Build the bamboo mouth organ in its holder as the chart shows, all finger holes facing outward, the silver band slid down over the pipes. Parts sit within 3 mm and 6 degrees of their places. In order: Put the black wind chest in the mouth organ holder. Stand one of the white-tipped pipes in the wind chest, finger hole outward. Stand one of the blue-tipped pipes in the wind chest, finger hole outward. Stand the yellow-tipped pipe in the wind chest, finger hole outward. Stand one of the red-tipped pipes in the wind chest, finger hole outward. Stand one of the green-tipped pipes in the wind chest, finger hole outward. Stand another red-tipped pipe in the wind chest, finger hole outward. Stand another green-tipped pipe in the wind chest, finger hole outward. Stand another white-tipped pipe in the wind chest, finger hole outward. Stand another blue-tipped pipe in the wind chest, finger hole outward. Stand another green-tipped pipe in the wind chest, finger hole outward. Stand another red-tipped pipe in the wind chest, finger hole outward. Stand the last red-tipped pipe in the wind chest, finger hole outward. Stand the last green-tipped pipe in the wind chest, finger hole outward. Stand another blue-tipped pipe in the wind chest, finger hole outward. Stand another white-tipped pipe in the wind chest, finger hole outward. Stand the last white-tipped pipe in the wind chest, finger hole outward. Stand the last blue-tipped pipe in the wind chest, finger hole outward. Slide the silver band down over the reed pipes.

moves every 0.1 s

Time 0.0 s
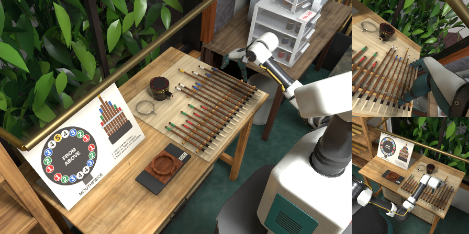C550 R561739518500600500428500570096t515488623i521606624m504606625r487607622l472604602e620715437

R500498499
hold
Ri501500500r500489501l500498501
R500498498i502500500m501500500r500458494l502476507
Ri502500500m502500500r502437467l506446496
Rm502500500r503449447l507439468
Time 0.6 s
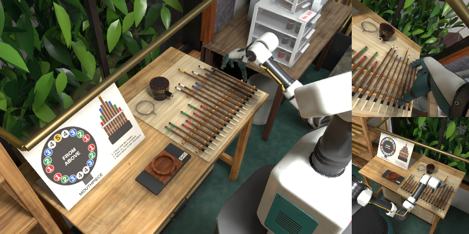C550 R561739518500600500428500570096t515488623i523605624m505606625r488563614l474577609e620715437

Rr502476456l505461455
Rl501489465
Rr500500496l500501484
Rr500500498l500501494
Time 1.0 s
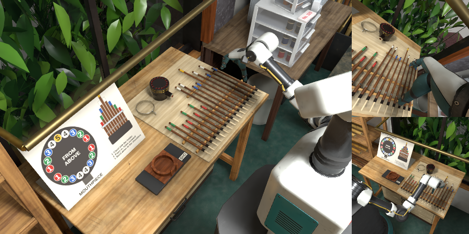C550 R561739518500600500428500570096t515488623i523606624m506606625r490539570l478539563e620715437

R502499497501499498500r500501496l501500497
R506500494503497495500
R512503491505495492500r500500498
R516504489506494489500r500500499
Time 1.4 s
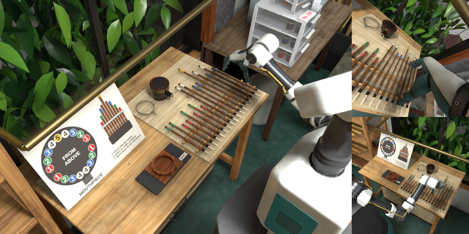C550 R564740516506600504426502567096t515488623i523606624m506606625r490540567l479539560e622715436

R519505486507492486500
R521506485508491485500
R521506486508492485500
R518505487507493487500
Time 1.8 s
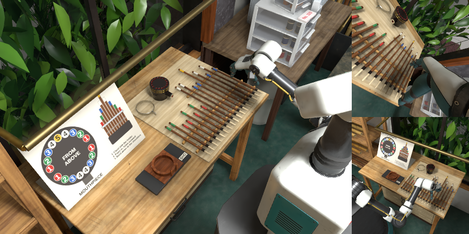C550 R573743511526595517420511559096t515488623i523606624m506606625r490540566l479539560e630717432

R514503489505494489500
R510501492503495492500
R505500495502497496500
hold
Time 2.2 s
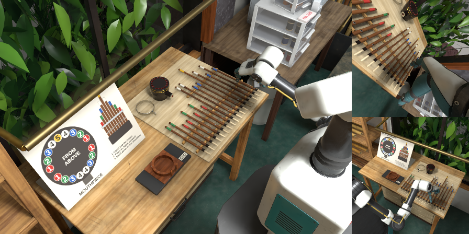C550 R578744508535591524417517554096t515488623i523606624m506606625r490540566l479539560e634717429

R500499499
hold
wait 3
R499497498
hold
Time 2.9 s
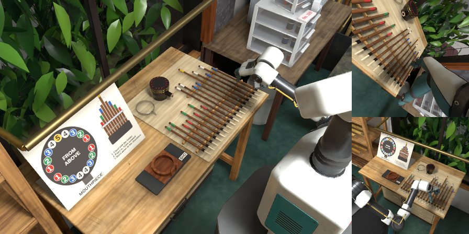C550 R578744508535591524417517554096t515488623i523606624m506606625r490540566l479539560e634717429

R500497498500500499500
hold
hold
R499499499 B500500501
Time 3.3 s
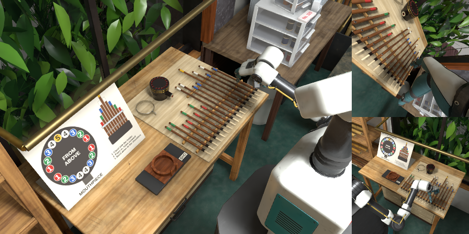C550 R578744508536590524418518554096t515488623i523606624m506606625r490540566l479539560e634717429

B499497507
B498492519
B497486532
B495481543
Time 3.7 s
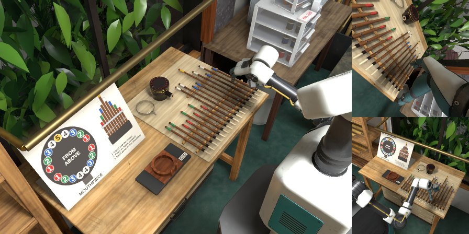C550 R572744510534590526415518549096t515488623i523606624m506606625r490540566l479539560e632717434

B494476553
B494472563
B494470569
B493468574
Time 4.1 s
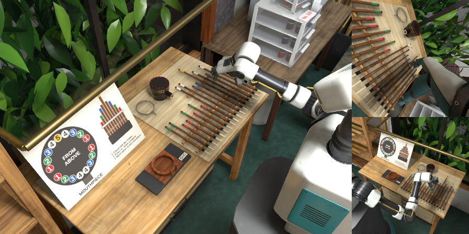C550 R552744514529590532407518533096t515488623i523606624m506606625r490540566l479539560e624717450

B493467577
B493466577
B494467575
B494469572
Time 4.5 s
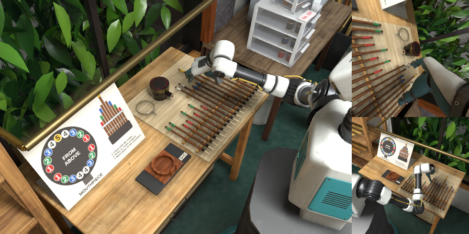C550 R525744512521590538402518511096t515488623i523606624m506606625r490540566l479539560e609717467

B494472565
B494475557
B495479547
B496484537
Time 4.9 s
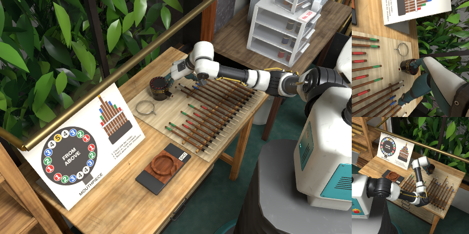C550 R506744508515590540402518496096t515488623i523606624m506606625r490540566l479539560e596717477

B498490524
B499496511
hold
hold
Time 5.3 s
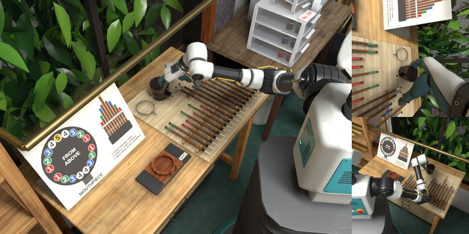C550 R499744505512590541402518490096t515488623i523606624m506606625r490540566l479539560e592717479

hold
hold
hold
hold
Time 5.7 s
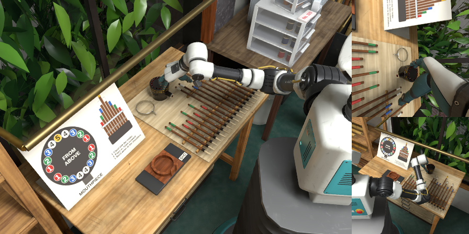C550 R499744506512590541402518490096t515488623i523606624m506606625r490540566l479539560e592717480

hold
hold
R491499501503499503500
R481501505506498507500
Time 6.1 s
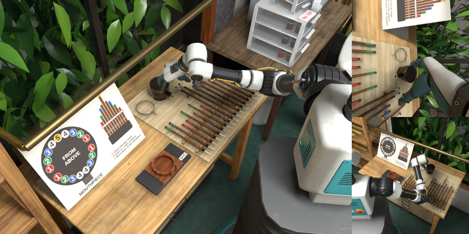C550 R497744506509589544402515489096t515488623i523606624m506606625r490540566l479539560e591718478

R470503507509498510500
R464504509511498512500
R468507511510498511500
R477509512507498508500
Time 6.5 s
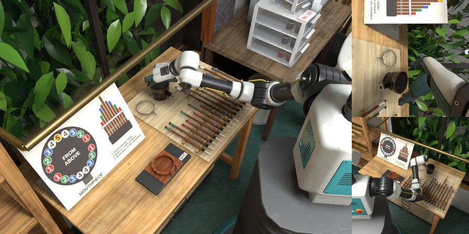C550 R484746511496584554401504488096t515488623i523606624m506606625r490540566l479539560e583725469

R488511512504498504500
R496511510502499502500
R500508506
R500504502
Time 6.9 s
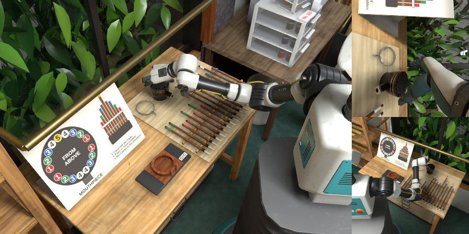C550 R480751515492582557401500486096t515488623i523606624m506606625r490540566l479539560e581726467

R500500500
hold
hold
hold
R502507504
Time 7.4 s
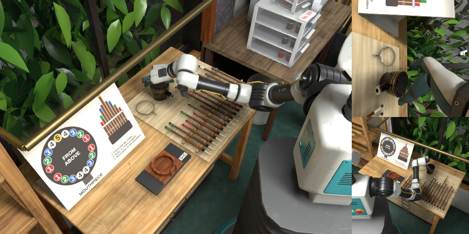C550 R480752516492582557401500486096t515488623i523606624m506606625r490540566l479539560e581726467

R503516509500501500500
R502522513
R500522514
R499519514
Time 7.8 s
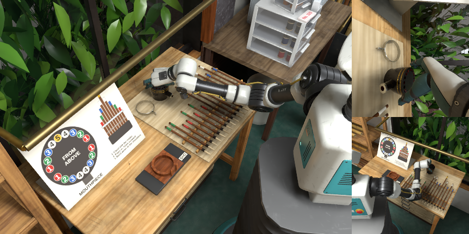C550 R481762522493582557401500487096t515488623i523606624m506606625r490540566l479539560e580726467

R499514511
R500507506
hold
R501498499
hold
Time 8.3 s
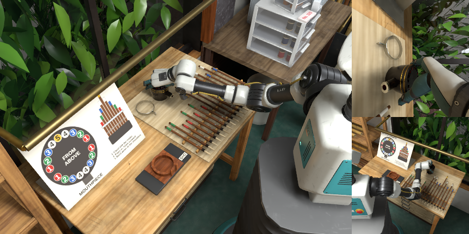C550 R480765524493582557401500487096t515488623i523606624m506606625r490540566l479539560e579725466

Rt500505501i500493501m500495500
Ri500492501
Rt500505501i501493501m500495500
Ri501495500m500495500
Ri501500500m500495500
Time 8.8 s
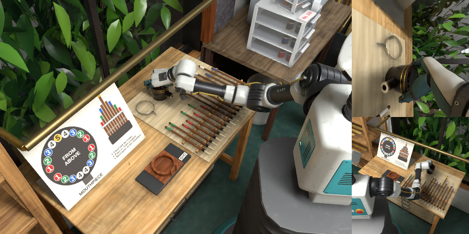C550 R480765524493582557401500487091t515492624i524597625m506599625r490540566l479539560e579725466

Rm500495500
Ri500501500m500495500
Rt500503501i499498500m500499500
Rt500515502i499492501m500494500r500501498l500500498
Rt500528503i499486502m500488500r500500497
Rt501536501i499483502m500483499r500500497l501500497
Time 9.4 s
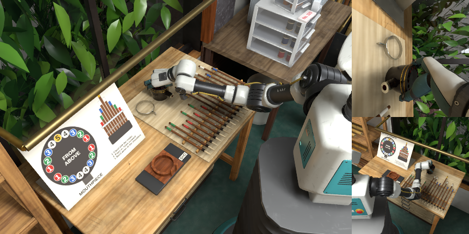C550 R480765524493582557401500487086t515496625i524597625m506597625r490540565l479539559e579725466

Ri499482502m500482499r500500497
Rt501531500i499480501m500481499r500500497l501501497
Rr500500497
R500496499r500500497l500500498
R500486499i498481501r500501497l500500498
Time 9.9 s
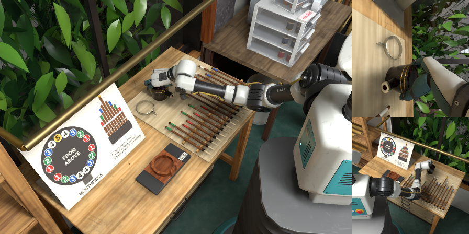C550 R480765524493582557401500487083t515498625i524597625m506596626r490540560l479540555e579725466

R501474498
R506465492500503499500r500501498l500501498
R512460485500506497500
R518453476500509497500
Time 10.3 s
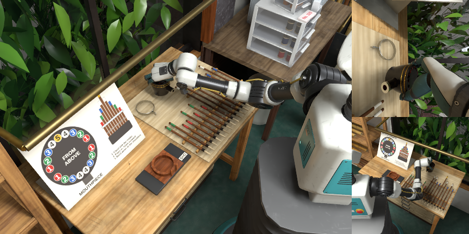C550 R482753521497582557400502491083t515498625i524597625m506596626r490541558l478540552e581724469

R522449469500511499500r500501498l500501499
R525451467500512500500
R525457470500511500500
R521467477500509499500r499502499l500501499
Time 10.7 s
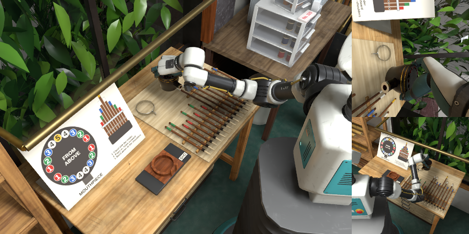C550 R493733509506582557400502507083t515498625i524597625m506596626r490542556l478541551e585724471

R515477485500506499500
R508487492
R503494496
hold
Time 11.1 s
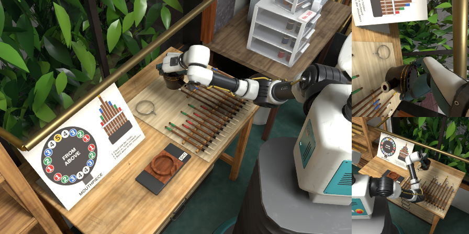C550 R497728505509582557401503512083t515498625i524597625m506596626r490543555l478542551e585724471

hold
B500500501
B496504509
B490511523
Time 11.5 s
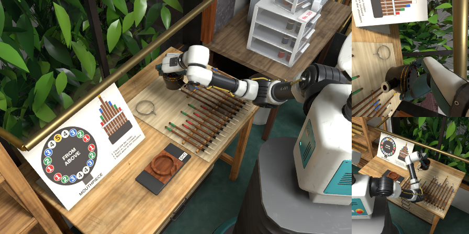C550 R496728504509582556401503511083t515498625i524597625m506596626r490543555l478542551e585724470

B482519539
B476525552
B471529562
B468532568
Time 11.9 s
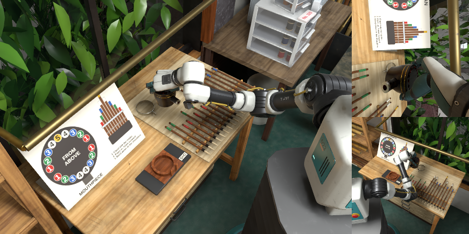C550 R487728475500582557400503496083t515498625i524597625m506596626r490543555l478542551e580725455

B467532570
B469531567
B472528560
B477523550
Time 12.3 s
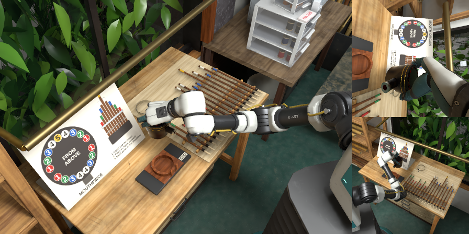C550 R482728437489582556403503477083t515498625i524597625m506596626r490543555l478542551e577724436

B483516537
B491509520
hold
R498500500
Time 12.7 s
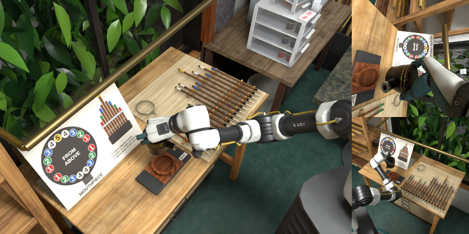C550 R482728424485582555405503470083t515498625i524597625m506596626r490543555l478542551e577724429

hold
hold
hold
hold
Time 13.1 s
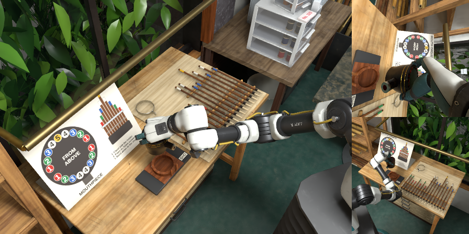C550 R482728424485582555405503470083t515498625i524597625m506596626r490543555l478542551e576724429

hold
hold
hold
hold
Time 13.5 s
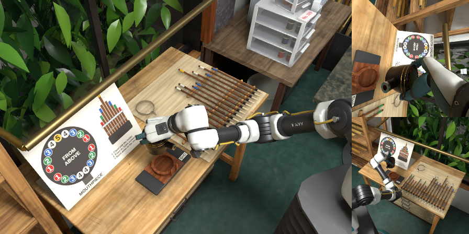C550 R482728424485582555405503470083t515498625i524597625m506596626r490543555l478542551e576724429

R505506500500505500500
R510517501500509501500
R513531500500512502500
R513539500500512503500
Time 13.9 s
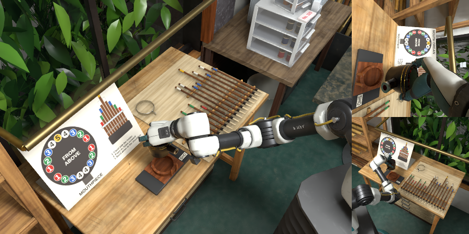C550 R485735425490582556402502480083t515498625i524597625m506596626r490543555l478542551e580729425

R508534499500507502500
R503522499
R501511499
R501506499
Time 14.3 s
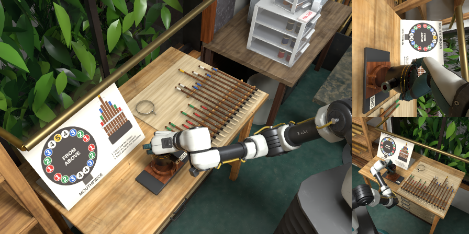C550 R487747425492582557401500487083t515498625i524597625m506596626r490543555l478542551e586733421

hold
R501499499
hold
Rt502530500i498480501
R501499499
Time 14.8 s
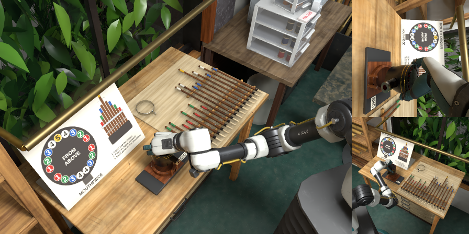C550 R487748425492582557401500487083t515498625i524597625m506596626r490543555l478542551e586733421

R502503500500501501500
R503508502
R503511501500501501500
R502511500
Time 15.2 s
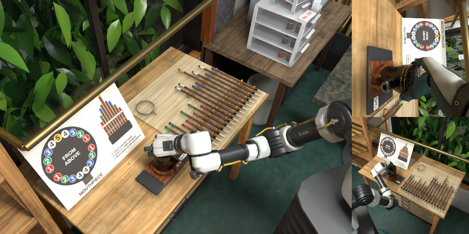C550 R487751425492582557401499488083t516498625i524596625m506596626r490543555l478542551e588734421

R502512499
R501512499
R501512499
R501511499t500530500m501483498
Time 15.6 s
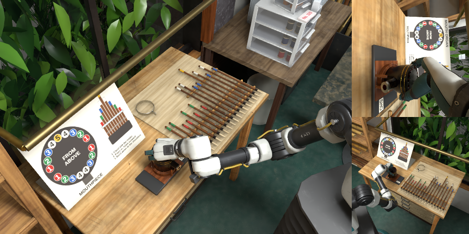C550 R488758425492582557401499488083t516498625i524596625m506596626r490543555l478542551e590735419

R501510500
R500509499
R501506499
hold
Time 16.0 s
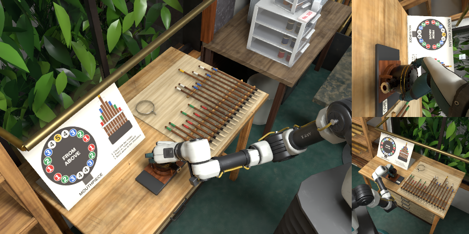C550 R488762425492582557401499488083t515498625i524596625m506595626r490543555l478542551e591736418

hold
Rt500523501i498486501m501487499
Rt500508501i499495501m500496500
Rt500499500i500501500m500501500
Rt500497500i500503500m500503500
Rt500496500i500502501m500505500
Rt500493499i499506500m500510500r500498504l501498503
R500499499t500493498i499507498l501497504
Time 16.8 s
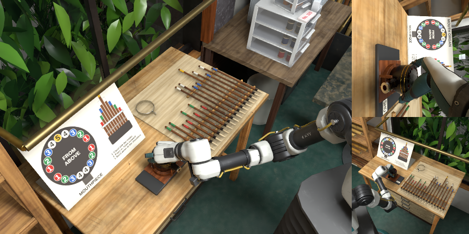C550 R488761425492582557401499488096t515490624i524603625m506602626r490543556l478542551e591736418

Rt500495498i499505498m500505499r500498507l500499504
Rt500498499r500500504l501498503
Rt500501500i500504498r500500502l501498503
Rm500499500r500500502l501499503
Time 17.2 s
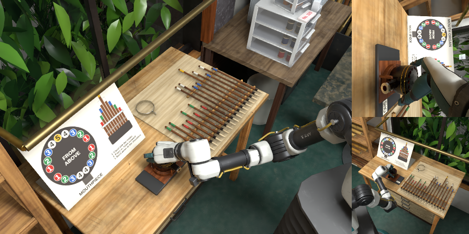C550 R488762425492582557401499488096t515488623i523605624m506607625r490541563l479538558e591736418

Rr500500502
Ri501504498r500500502
Rr500500502l500500501
Rl500500501
Rr500499501
hold
Ri501505498
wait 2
Ri499500500
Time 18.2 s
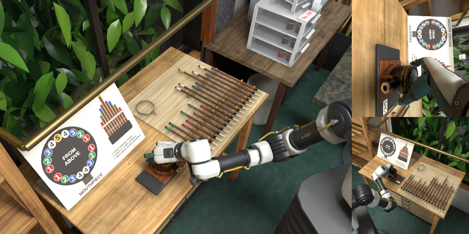C550 R488762425492582557401499488096t515488623i524607624m506606625r490540566l478539559e591736418

Ri499499500
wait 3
Ri501503499
hold
hold
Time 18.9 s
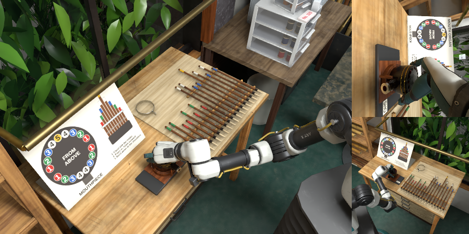C550 R488762425492582557401499488096t515488623i524605625m506606625r490540566l478539559e591736418

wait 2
Ri500501500
hold
R501497499
R501491495
R502483489
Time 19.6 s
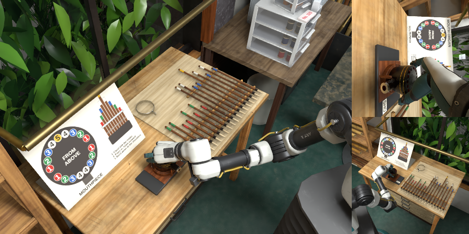C550 R488760424492582557401499488096t515488623i524606624m506606625r490540566l478539559e591736418

R502476484
R503474482
R502478485
R502485490
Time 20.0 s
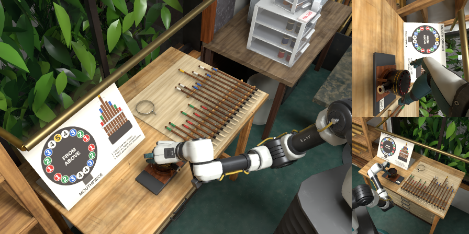C550 R489751418492582557401499488096t515488623i524606624m506606625r490540566l478539559e589737413

R501491494
R501495496
hold
hold
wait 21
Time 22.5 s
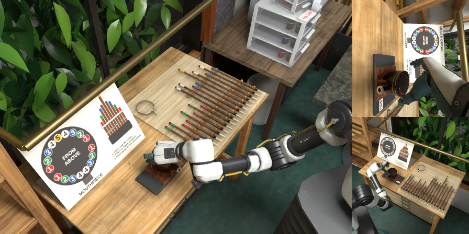C550 R489749417492582557401499488096t515488623i524606624m506606625r490540566l478539559e588737411

R499495499501497499500t500504501i500496501m500497500
R496493498503494497500t500518502i500485501m500487500
R493491498504490494500i500485501
R492492497504487492500t500514501i500488500m500488500
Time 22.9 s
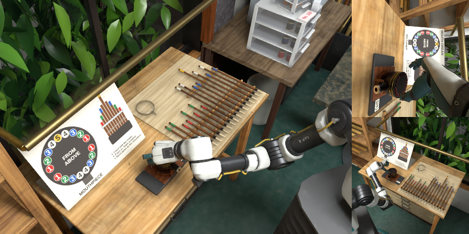C550 R487748416491580559402504480078t515502625i524593626m506596625r490540566l478539559e585736411

R491493498504484492500t500511500i500489500m500488500
R491494499504484491500t500513500i500488500m500488500
R492492500503485491500t500513500i500488500m500488500
R493490501501487493500t500510500i500488500m500488500
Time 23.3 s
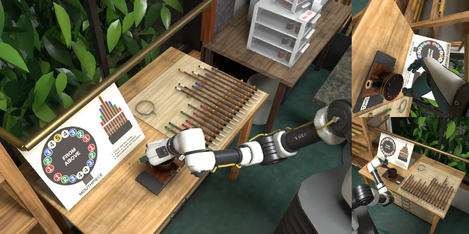C550 R483745416488578561411518459049t515516625i524579626m506581625r490540566l478539559e579733414

R495491501500490495500t500509500i500488500m500488500
R497493501499493496500t500509500i500487500m500488500
R499496500499496498500t500510500i500488500m500488500
Rt500510500i500494500m500489500
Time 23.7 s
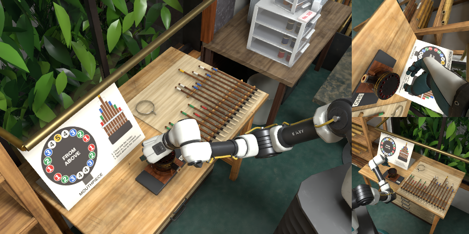C550 R481743417486579559417523449023t515527625i524564626m506566625r490540566l478539559e576730418

Rt500505500i500496500m501495500
hold
Rt501507498i499495499m500497499 B500500499
Rt500502500i500499500m500498500 B501495493
